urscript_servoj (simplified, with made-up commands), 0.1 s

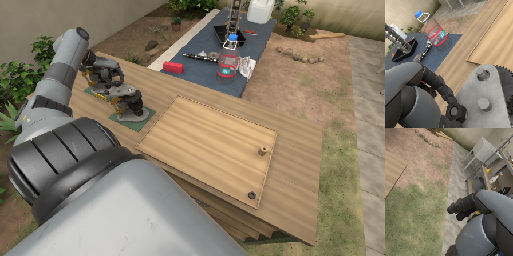R joints 5 135 -29 134 69 -17 63, 486 -381 331, 0 0 -100, 100 0 0, 96, tips 17 -13 122, 29 106 123, 6 107 125, -18 107 121. L joints -12 63 39 61 87 -77 -58, 331 757 208, 1 -1 -100, -99 17 -1, 11, tips 16 -25 123, 25 -62 124, 6 -44 67, -13 -41 59. Torso joints 816. Base. Head 43 54. Camera 104 49 721, 43 40 -81, 68 -73 0
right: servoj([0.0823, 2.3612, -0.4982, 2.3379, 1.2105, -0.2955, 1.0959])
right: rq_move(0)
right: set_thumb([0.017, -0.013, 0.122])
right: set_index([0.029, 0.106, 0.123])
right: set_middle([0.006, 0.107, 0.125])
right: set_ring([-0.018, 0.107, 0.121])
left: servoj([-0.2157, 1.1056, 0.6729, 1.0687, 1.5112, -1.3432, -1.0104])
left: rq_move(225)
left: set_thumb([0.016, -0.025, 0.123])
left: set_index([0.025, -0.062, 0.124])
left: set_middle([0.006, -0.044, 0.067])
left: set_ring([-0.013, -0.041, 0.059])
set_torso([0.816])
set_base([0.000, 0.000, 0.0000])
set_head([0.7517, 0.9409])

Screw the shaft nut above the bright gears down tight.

right: servoj([0.0846, 2.3626, -0.5002, 2.3398, 1.2093, -0.2955, 1.0974])
left: servoj([-0.0764, 1.1718, 0.6001, 0.8702, 1.5619, -1.4659, -1.2488])
left: rq_move(255)
left: set_thumb([0.017, -0.028, 0.123])
left: set_index([0.025, -0.059, 0.124])
left: set_middle([0.006, -0.044, 0.068])
left: set_ring([-0.013, -0.041, 0.060])
set_base([0.000, 0.000, -0.0002])
